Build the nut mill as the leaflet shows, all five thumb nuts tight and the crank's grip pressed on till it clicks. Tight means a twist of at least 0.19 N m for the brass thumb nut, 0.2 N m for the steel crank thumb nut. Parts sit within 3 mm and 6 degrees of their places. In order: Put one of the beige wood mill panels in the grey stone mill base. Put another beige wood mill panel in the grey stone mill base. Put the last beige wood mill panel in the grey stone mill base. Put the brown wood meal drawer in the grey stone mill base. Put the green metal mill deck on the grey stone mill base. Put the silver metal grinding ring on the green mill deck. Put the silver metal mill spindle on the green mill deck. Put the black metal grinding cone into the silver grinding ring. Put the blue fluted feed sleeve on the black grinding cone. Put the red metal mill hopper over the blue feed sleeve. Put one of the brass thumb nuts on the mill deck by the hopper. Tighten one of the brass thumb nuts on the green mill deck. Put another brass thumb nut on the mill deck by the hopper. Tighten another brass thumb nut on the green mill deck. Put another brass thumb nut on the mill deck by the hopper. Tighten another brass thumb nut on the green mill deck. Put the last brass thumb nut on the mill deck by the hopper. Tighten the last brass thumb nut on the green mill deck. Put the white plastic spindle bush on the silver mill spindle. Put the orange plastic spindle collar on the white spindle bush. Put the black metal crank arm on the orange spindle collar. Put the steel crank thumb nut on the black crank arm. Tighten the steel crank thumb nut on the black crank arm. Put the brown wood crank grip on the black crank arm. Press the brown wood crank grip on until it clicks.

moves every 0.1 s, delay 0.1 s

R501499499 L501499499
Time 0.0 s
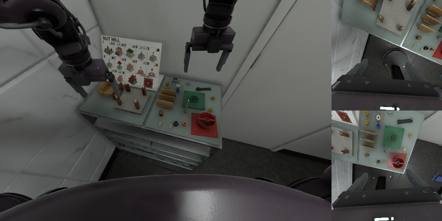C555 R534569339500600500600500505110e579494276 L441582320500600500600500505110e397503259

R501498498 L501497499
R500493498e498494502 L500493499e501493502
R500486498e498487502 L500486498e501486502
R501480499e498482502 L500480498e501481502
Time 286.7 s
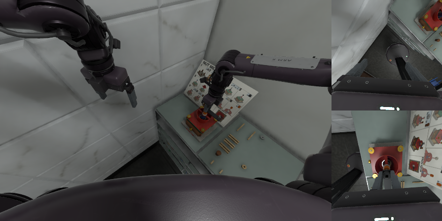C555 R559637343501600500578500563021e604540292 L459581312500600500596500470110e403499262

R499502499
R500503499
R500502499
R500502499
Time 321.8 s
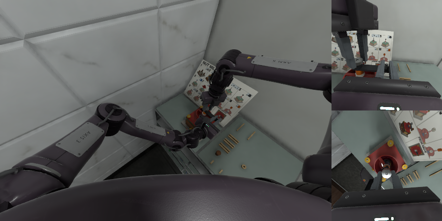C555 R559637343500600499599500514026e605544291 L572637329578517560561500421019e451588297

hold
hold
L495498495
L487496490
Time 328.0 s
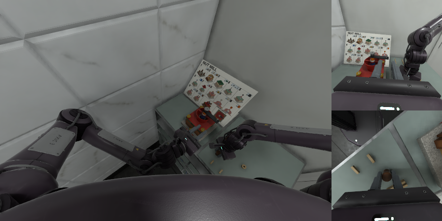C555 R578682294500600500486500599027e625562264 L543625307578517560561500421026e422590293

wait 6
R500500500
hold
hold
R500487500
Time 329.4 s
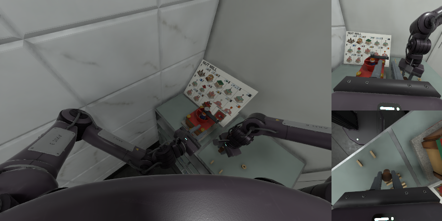C555 R579668296499600500480499598026e627559258 L543625307578517560561500421026e422590292

R509448521499469499500
R509457528499459500500
R507466532499452500500
R500471532500450499500e494490523 Le500500500
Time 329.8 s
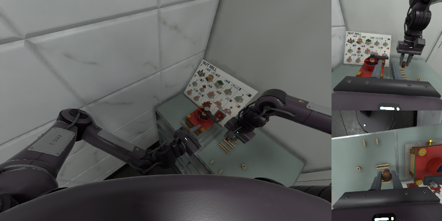C555 R584647307500600500434500575026e629555254 L543625307578517560561500421026e422590293

R493471530500450499500
R485469528500450500500
R478469525500451500500e486479531
R474474521500456500500e482467531
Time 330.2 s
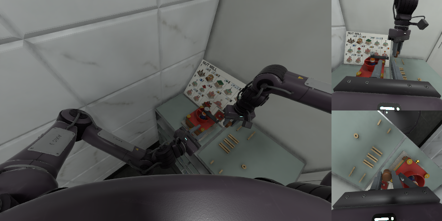C555 R579635320500600500400500509026e625550264 L543625307578517560561500421026e421590292

R475480517500462500500e482472527
R483493510500475500500e488486517
R491504504501488500500
R497506500501496500500
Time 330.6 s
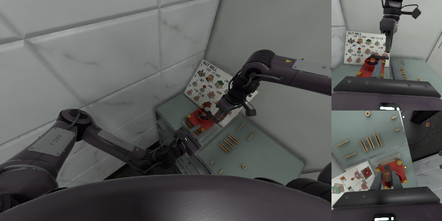C555 R571629326501600500408500461026e619540274 L543625307578517560561500421026e422590292

R498502499
R498500499500500500500
hold
hold
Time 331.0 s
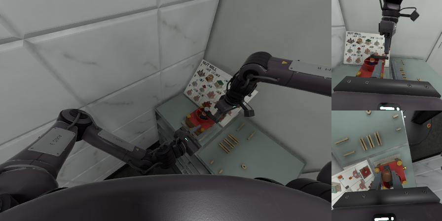C555 R570630327500600500409500460026e618540275 L543624307578517560561500421026e422590292

hold
hold
R500499498
R500500498
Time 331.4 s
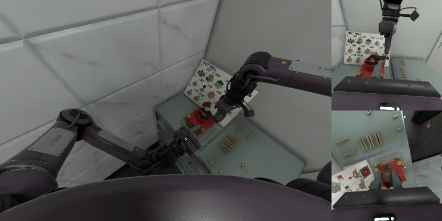C555 R570630327500600500408500460026e618540275 L543624307578517560561500421026e422590292

R499503498
R499506498
R499506499
R499504499
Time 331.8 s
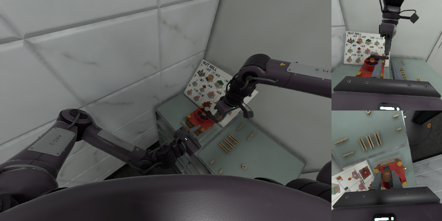C555 R571632327500600500408500460026e618540276 L543624307578517560561500421026e422590292

hold
R499500498
hold
hold
R499504499
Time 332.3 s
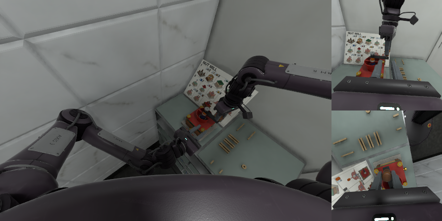C555 R571633326500600500408500460026e618541276 L543624307578517560561500421026e422590292

R499510499
R499510499
R499508499
R499507498
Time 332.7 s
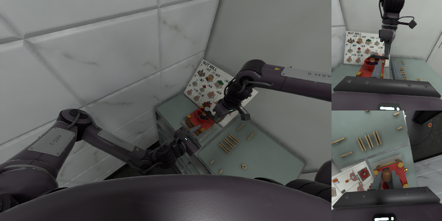C555 R571637327500600500408500460026e618542277 L543624307578517560561500421026e422590292

R499509499
R499509499
hold
hold
hold
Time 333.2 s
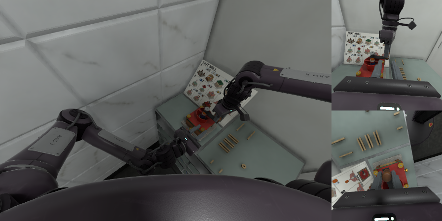C555 R571638327500600501408501460026e618542278 L543625308578517560561500421026e422590293

R499504499
R499500499
R499498499
R499496499
R499495500500499500500
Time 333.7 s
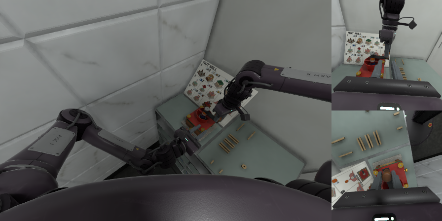C555 R571637327500600500409500460026e618542277 L543624307578517560561500421026e422590293

R499495500500497500500
R500496499501497500500
R501498499501498500500
R500499498500499500500
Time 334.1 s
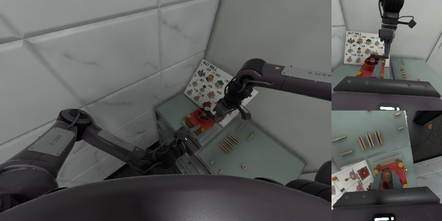C555 R571636327500600500410500457026e618542276 L543624307578517560561500421026e422590292

hold
hold
R500499499
R501499499500500500514
hold
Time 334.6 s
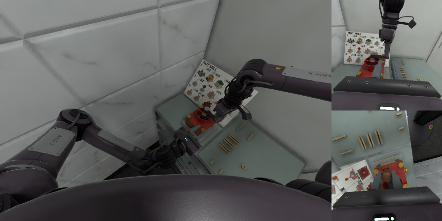C555 R571636327500600500410500456026e618542276 L543624307578517560561500421026e422590292

hold
hold
hold
hold
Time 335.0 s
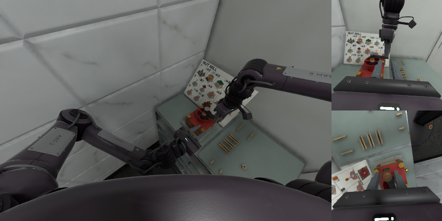C555 R572636327500600500410500456040e618542276 L543624307578517560561500421026e422590292

R498497500
R499487499
R498475497
R493466490e501487494
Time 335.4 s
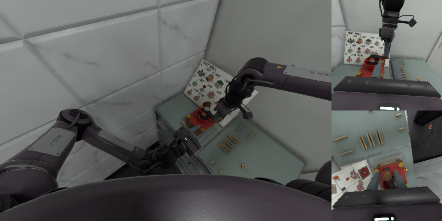C555 R572634327500600500410500456040e618541275 L543624307578517560561500421026e422590292

R488464482e500481493
R485469476e499481493
R483476474e498482494
R486484479
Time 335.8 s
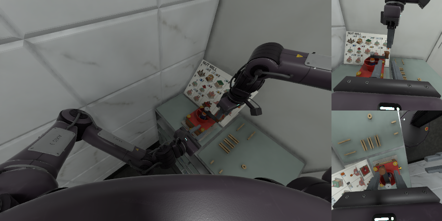C555 R567620321500600501410500456040e619535272 L543624307578517560561500421026e422590292

R491490486
R496495493
R498498497
hold
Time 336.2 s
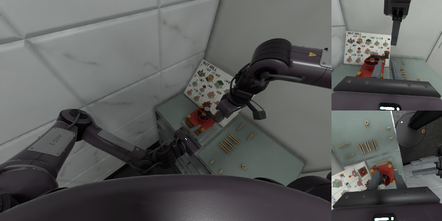C555 R564615315500600500410500456040e620532270 L543625307578517560561500421026e422590293

hold
hold
R499499499
R501502503500500500504
R505507509
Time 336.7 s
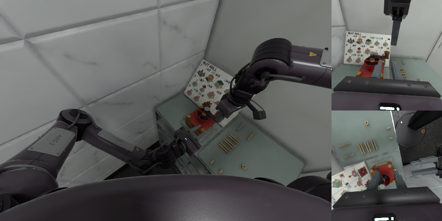C555 R564615315500600500410500456040e620532270 L543625307578517560561500421026e422590292

R510513516
R515519523
R515523523
R511524518
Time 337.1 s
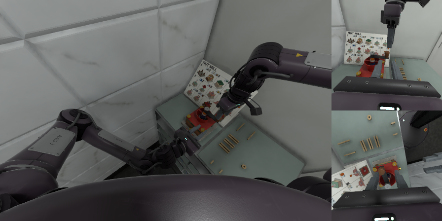C555 R569622323500600500410500456044e619534272 L543625307578517560561500421026e422590292

R506524510
R502524503e495504509
R499520499
R498514499
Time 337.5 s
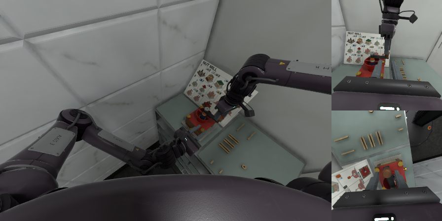C555 R571633327500600500410500456044e617536276 L543625307578517560561500421026e422590292

R499508499
hold
R499500499
R499499499500500500460
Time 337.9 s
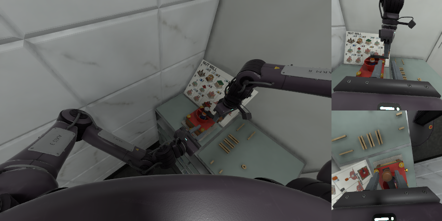C555 R571637328500600500410500456044e617538277 L543625307578517560561500421026e422590292

R499499498500500500460
R499499499500500500460
R499499499
R499499499500500500465
hold
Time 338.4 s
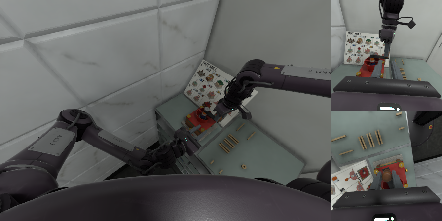C555 R571637328500600500410500456027e617538277 L543625307578517560561500421026e422590292

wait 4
R499498499
hold
R498497499
R497496499501501500500
R498497498
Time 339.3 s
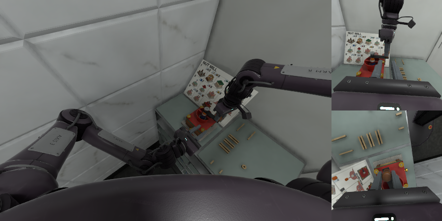C555 R571636328500600500410500456026e617538277 L543625307578517560561500421026e422590292

R499498497500501500500
R499499497
hold
hold
R499499498500500500514
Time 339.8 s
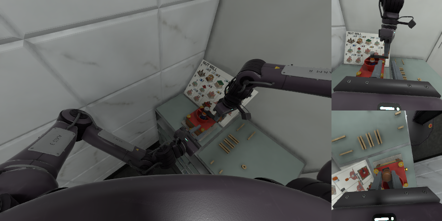C555 R571636327500600500409500458026e617538277 L543625307578517560561500421026e422590292

hold
hold
hold
R499497499
R499487499
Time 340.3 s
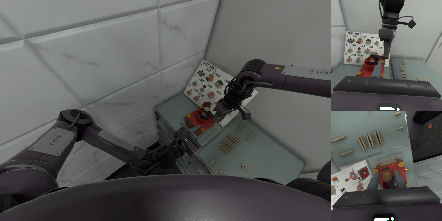C555 R571636327500600500409500458040e617538277 L543625307578517560561500421026e422590292

R498475498
R494466490
R488463482
R484469475
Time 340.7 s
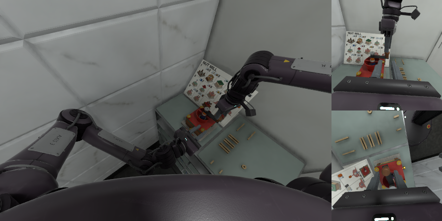C555 R570627326500600501409500458040e618535274 L543625307578517560561500421026e422590292

R484476474
R487484479e498491497
R491490486e498493499
R495495493
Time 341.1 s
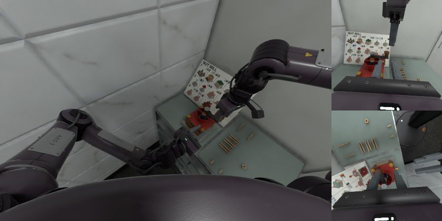C555 R564616317500600501409500458040e619532270 L543625307578517560561500421026e422590293

R498498497
hold
hold
hold
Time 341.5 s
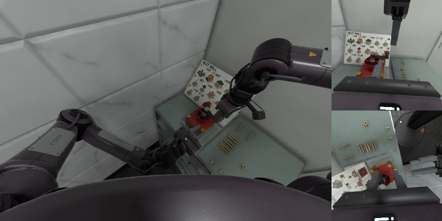C555 R563615315500600500409500458040e619532270 L543625307578517560561500421026e422590292

hold
hold
hold
hold
